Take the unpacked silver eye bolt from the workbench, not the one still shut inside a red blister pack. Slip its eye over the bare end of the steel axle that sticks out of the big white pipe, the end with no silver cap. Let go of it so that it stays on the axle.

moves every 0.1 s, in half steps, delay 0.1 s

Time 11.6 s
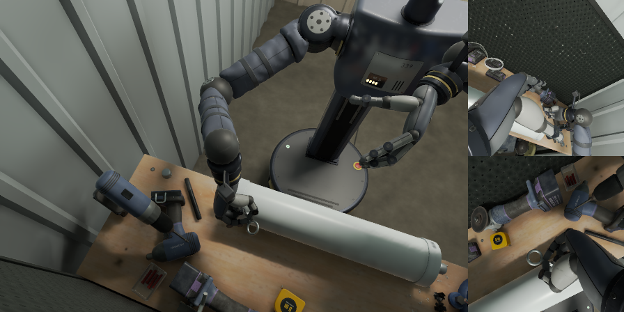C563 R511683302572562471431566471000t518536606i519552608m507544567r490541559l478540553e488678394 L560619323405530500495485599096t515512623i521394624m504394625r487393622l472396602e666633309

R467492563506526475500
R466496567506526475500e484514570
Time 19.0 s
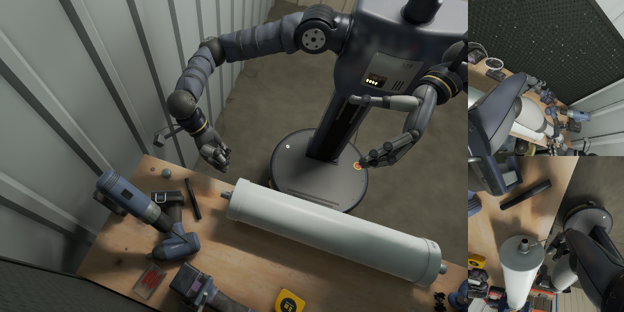C563 R499693340571525434486597522013t518527607i517567608m507544574r490540566l479539559e485681441 L560619323405530500495485599096t515512623i521394624m504394625r487393622l472396602e666633309

R498454534504498513500
R498468524503498509500
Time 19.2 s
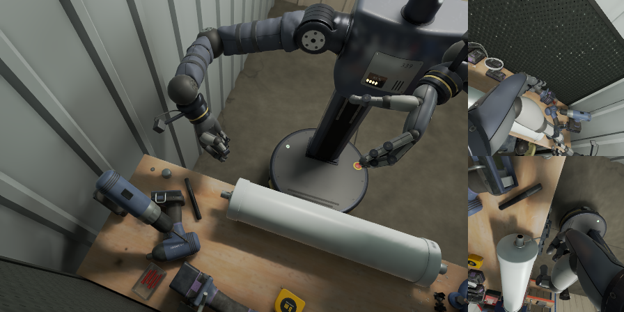C563 R498688343570530435481595523013t518527607i517567608m507544574r490540566l479539559e484679442 L560619323405530500495485599096t515512623i521394624m504394625r487393622l472396602e666633309

R498480514501500506500
R499490508
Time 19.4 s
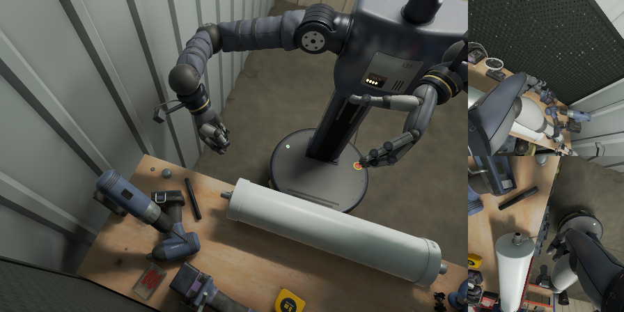C563 R498684346569533435478594524013t518527607i517567608m507544574r490540566l479539559e484677444 L560619323405530500495485599096t515512623i521394624m504394625r487393622l472396602e666633309

hold
hold
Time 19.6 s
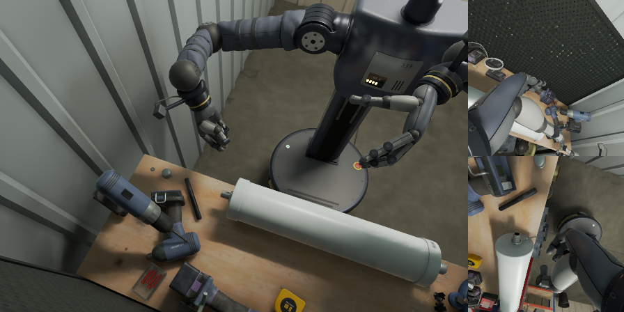C563 R498683347568534435476594524013t518527607i517567608m507544574r490540566l479539559e484676444 L560619323405530500495485599096t515512623i521394624m504394625r487393622l472396602e666633309

hold
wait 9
R502500500502500500500
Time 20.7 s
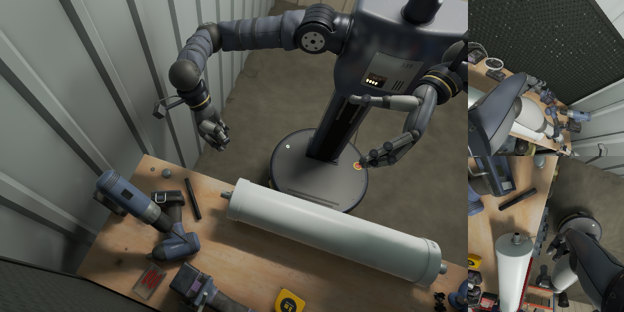C563 R498683347568534435476594524013t518527607i517567608m507544574r490540566l479539559e484676444 L560619323405530500495485599096t515512623i521394624m504394625r487393622l472396602e666633309

hold
hold
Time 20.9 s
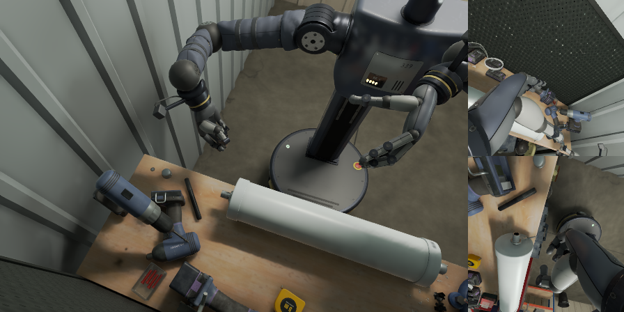C563 R498683347568535436476594525013t518527607i517567608m507544574r490540566l479539559e484676444 L560619323405530500495485599096t515512623i521394624m504394625r487393622l472396602e666633309

done
